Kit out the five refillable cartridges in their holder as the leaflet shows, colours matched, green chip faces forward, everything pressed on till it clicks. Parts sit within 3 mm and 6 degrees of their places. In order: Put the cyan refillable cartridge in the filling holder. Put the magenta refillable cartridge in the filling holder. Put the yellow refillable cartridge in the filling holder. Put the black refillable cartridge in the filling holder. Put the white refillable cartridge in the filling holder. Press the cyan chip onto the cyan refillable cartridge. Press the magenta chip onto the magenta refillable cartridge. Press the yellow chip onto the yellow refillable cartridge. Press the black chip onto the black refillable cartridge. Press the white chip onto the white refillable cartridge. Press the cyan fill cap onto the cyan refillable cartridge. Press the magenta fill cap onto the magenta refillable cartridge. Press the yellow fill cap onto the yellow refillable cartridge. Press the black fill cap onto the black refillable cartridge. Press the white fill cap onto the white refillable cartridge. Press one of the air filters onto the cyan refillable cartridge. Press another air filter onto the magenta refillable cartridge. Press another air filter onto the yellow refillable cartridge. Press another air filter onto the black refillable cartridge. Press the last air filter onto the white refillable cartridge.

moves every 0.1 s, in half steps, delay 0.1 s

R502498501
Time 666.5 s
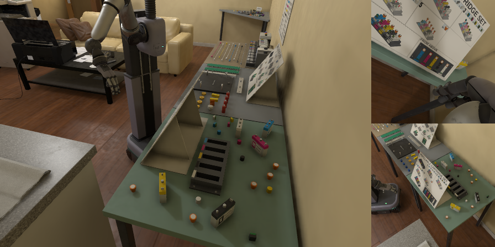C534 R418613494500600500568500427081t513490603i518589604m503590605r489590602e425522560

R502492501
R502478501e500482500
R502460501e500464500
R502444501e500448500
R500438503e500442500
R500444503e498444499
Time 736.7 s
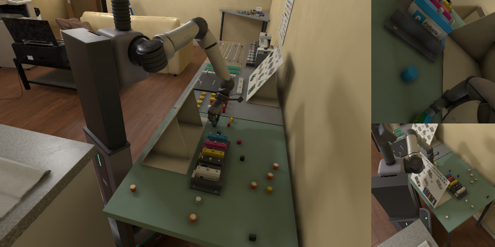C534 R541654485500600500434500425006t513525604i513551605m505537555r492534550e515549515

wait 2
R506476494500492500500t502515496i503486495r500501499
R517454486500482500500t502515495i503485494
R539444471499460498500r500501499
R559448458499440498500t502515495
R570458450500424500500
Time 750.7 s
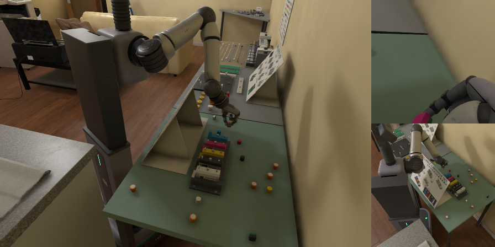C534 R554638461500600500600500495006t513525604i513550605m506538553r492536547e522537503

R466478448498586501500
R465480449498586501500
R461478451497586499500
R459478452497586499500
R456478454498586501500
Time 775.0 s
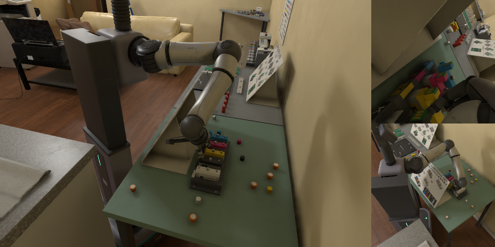C534 R520636407520598495527499596005t514527604i513552605m506538552r491536546e537554441

hold
hold
R500508500t501516494i502485494
R500514500t501517494i502484494
R500518500i503484494
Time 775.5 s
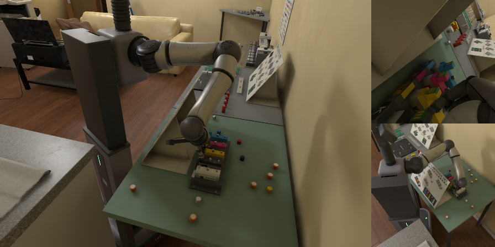C534 R520637407520598495527499596005t514527604i513552605m506538552r491536546e537554440

R500522500
hold
hold
hold
hold
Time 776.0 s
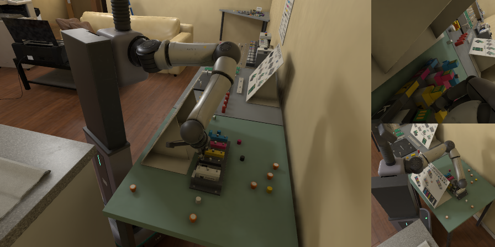C534 R520639407520598495527499596003t512529604i514552605m506538552r491536546e537555439

R501502502t503512496i502488496
R501498502t501504499i500496499
R501496502t500500499i500500499
R501496502t500499500i500501500
R501494502t500498500i500502500
R501486502t500497500i500503500
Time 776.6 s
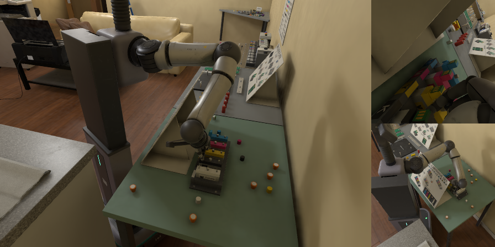C534 R520639407520598495527499596007t512526604i513554605m506538552r491536546e537555439

R502466503500502500500t500489500i500510500m500499504r500499504
R512448505500506500500i500508500m500498506r501497505
R547446515501524502500m500499507r501498506
R586456528501544502500m499500505r500499505
R621474541502562503500m499500504r500500504
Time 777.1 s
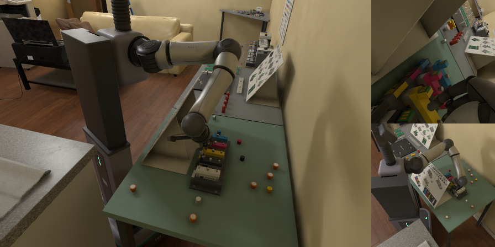C534 R522632408519598494531499595021t512516604i513563605m506536558r492534551e538553444

R638490547502574503500e502448590
R640500555502582503500e495446590
R635506558504586503500e489450588
R625508561504588503500
R615508564505588502500
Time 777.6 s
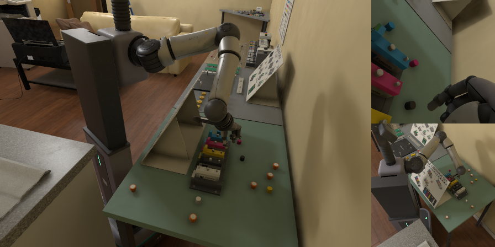C534 R545630415512599488568500573023t512515604i513564605m505536562r492534555e538543461

R603508566505588502500
R591508569504588500500
R576510572504588500500
R566510573504588500500
R554510577504586500500
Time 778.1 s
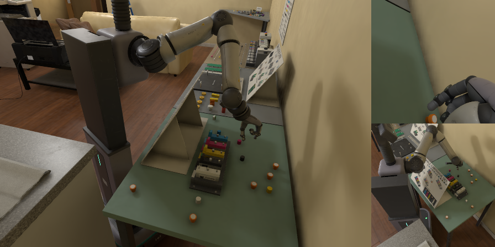C534 R567632427503599487598500521023t512515604i513564605m505536562r492534555e534536479

R544510579504586500500
R529508582503586498500
R519510583503586498500
R505510587503586498500
R492510589503586498500
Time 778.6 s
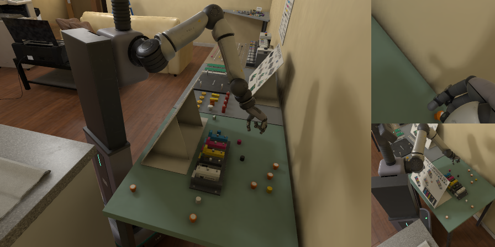C534 R577634443496600491592500462023t512515604i513564605m505536562r492534555e527534493

R480510591503586498500
R469510593503586496500
R458510597503586496500e461522558
R446510601503586496500e461520554
R434510603503586496500e461520549
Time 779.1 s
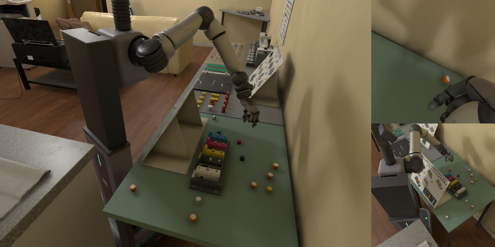C534 R575637461495600497554500416023t512515604i513564605m505536562r492534555e519537506

R423510604500586496500e458520548
R410510607500586496500e457516542
R400512608500586496500e467504527
R391516608498584497500e478496514
R391522604498580497500e482498512
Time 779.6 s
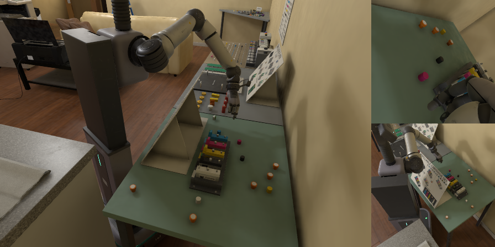C534 R561639482497600500497500400023t512515604i513564605m505536562r492534555e511541516

R405534585499564498500
R428544560499546498500
R458538535500526500500
R479522516
hold
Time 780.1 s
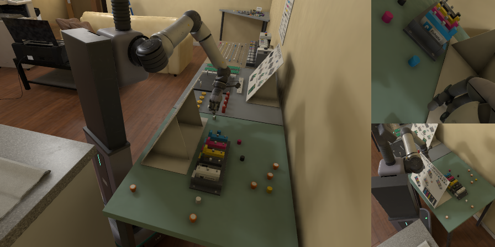C534 R542646500500600500452500413023t512515604i513564605m505536562r492534555e508543519

R497500502500502500500
hold
hold
R499508498500502500500t500504500i499497500
R499518498t500505500
R501526497500504500500i500496500
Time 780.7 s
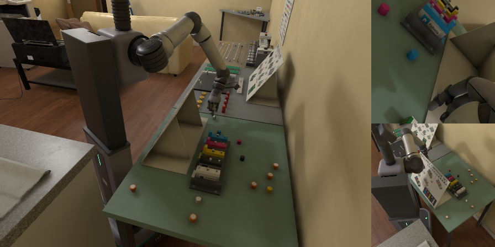C534 R542648501500600500449500414022t512515604i513563605m505536562r492534555e508544519

R499530498t500504500i500497500
R500526500t500503500i500496500
R498522501t501503500
R498514501t501503500i500497500
Rt500503500i500496500
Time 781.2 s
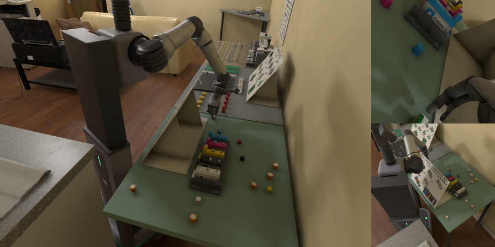C534 R542653501500600500448500415014t512521604i513559605m505536562r492534555e510549519

Rt500503500
Rt500503500i500496500
Rt500503500i500496500
Rt500503500i500496500
Rt500499500i499500500
Rt500504499i500496499
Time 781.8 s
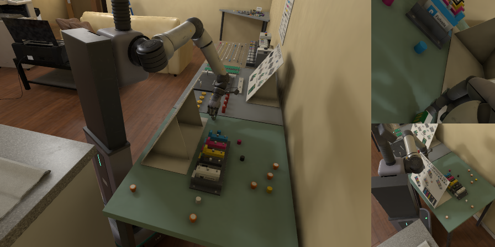C534 R542654501500600500448500415007t513525604i513554605m505536562r492534555e511550519

Rt501509497i502491497m500500498r500500498
Rt501512496i502488496m501500497
Rr500500497
Rt501511497m500500497
R499494498t501512496i502487496r500500498
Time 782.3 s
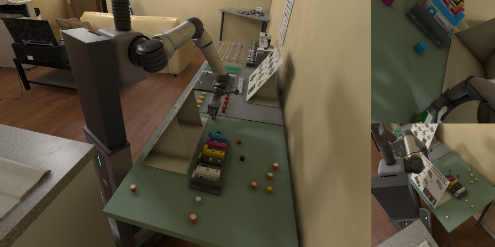C534 R542654501500600500448500415005t513527604i513552605m506536559r492534553e511550519

R505474493500496500500t501514496m500500497r500500498
R517454481500488500500r500500498
R546444454500470500500i502486495m500500497r500500498
R573448425502450499500
R591460400500432500500r500501498
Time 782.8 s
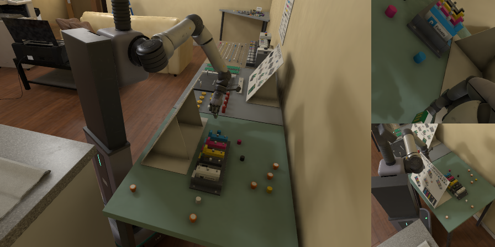C534 R545649498500600500453500412005t513527604i513552605m506536555r492534550e510545518

R597470387500422500500m500501499
R593476382500416500500
R585480382499414498500
R574480381499414498500m500501499r500501499
R564480385499414498500
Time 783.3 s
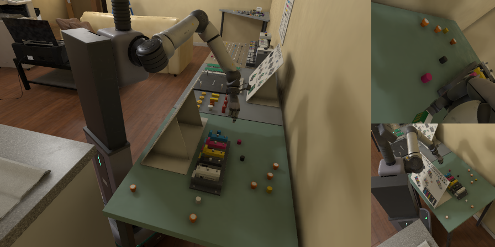C534 R564643476499600501503501400005t513527604i513552605m505537554r492535548e516541512

R553480389499412498500
R542482390499412498500
R528482393499412498500
R516482397500412500500e543498437
R505480401502412499500e542504436
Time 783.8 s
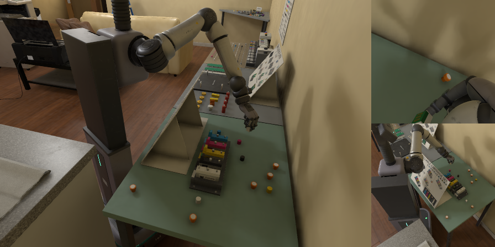C534 R575639454500600500559500420006t513527604i513552605m505538553r492536547e524538501

R492482404502414499500
R480482406502414499500
R468482410502414499500
R459480413502414499500
R446480415502414499500
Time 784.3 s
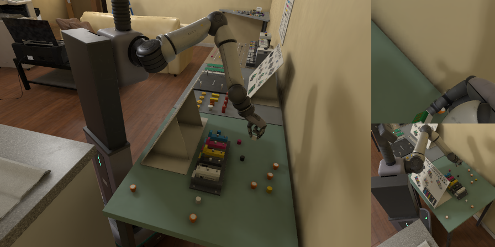C534 R575636436499600500593501462006t513527604i513552605m505538553r492536547e532540487

R437480419502414499500
R424480421502414499500
R413482425502414499500
R402482426502414499500
R391480430502414499500
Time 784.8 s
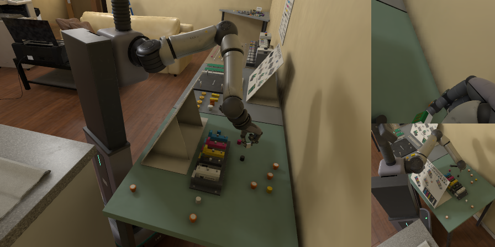C534 R562632417499600500596501528006t513527604i513552605m505538553r492536547e539545467

R380480432502414499500
R368480436502414499500
R360482438502416499500e486530405
R354488443502418499500e480526406
R357500449503424501500e477528412
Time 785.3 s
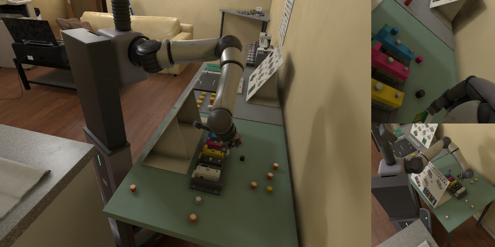C534 R538629403500600500564500577006t513527604i513552605m505538553r492536547e539553447

R384518464503440501500
R418532477500458500500
R455530488500476500500
hold
hold
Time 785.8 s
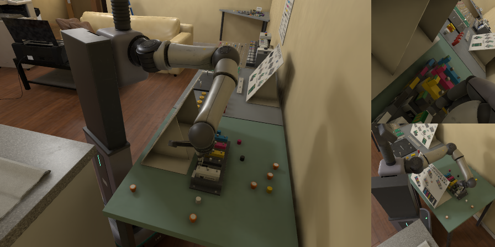C534 R517632395500600502529499596006t513527604i513552605m505538553r492536547e535557434

hold
R499500503
hold
hold
hold
R500500504
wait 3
